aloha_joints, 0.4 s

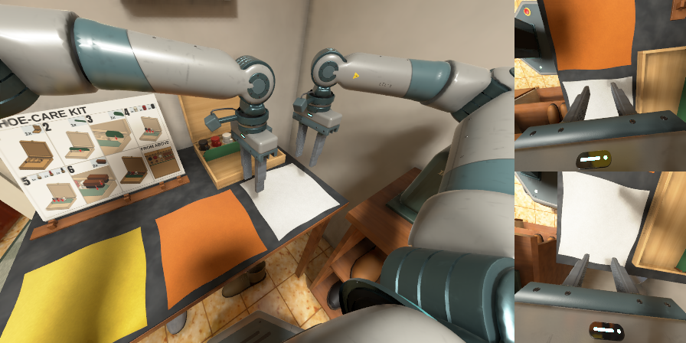R joints 124 68 -108 121 -73 95 -46, 470 -382 118, 0 0 -100, 99 13 0, 53. L joints 118 -7 -98 94 117 -78 14, 446 -180 118, 1 0 -100, 99 14 1, 51. Torso joints 467. Head -26 41. Camera 129 -40 460, 67 -32 -66, -43 -90 0
[2.056, -0.119, -1.713, 1.637, 2.041, -1.357, 0.238, 0.40, 2.160, 1.180, -1.891, 2.109, -1.275, 1.653, -0.800, 0.41, 0.467, -0.450, 0.721]

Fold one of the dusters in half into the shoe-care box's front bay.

[2.055, -0.118, -1.714, 1.636, 2.040, -1.356, 0.237, 0.40, 2.159, 1.178, -1.892, 2.108, -1.276, 1.654, -0.800, 0.41, 0.467, -0.449, 0.721]
